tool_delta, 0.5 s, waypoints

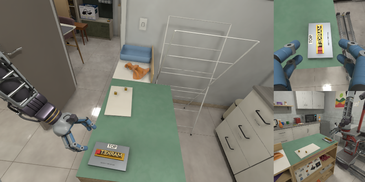R -167 554 278, 66 75 -8, -13 1 -99, 78, tips 18 -47 147, 18 47 147, -18 48 147, -18 -47 147. Base. Camera 730, 7 68 73, 100 -10 0

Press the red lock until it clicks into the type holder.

R501500501500500500501t500500500i500500500m500500500r500500500
